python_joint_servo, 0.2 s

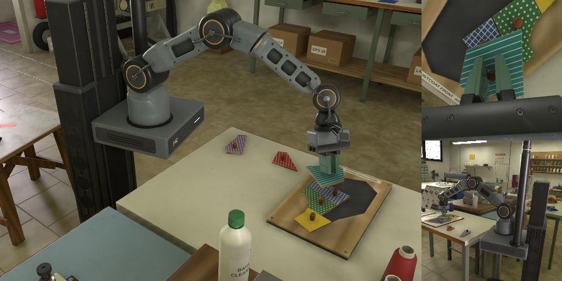R joints 5 50 70 -22 46 60, 674 -105 86, 23 -29 -93, -79 -62 0, 13. Torso joints 463. Base. Camera 723 -1049 677, -33 80 -50, 92 39 1
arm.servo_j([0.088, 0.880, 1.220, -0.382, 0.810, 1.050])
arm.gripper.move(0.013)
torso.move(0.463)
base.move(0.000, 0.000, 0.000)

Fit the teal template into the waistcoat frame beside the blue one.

arm.servo_j([0.081, 0.968, 1.058, -0.309, 0.827, 0.835])
arm.gripper.move(0.000)
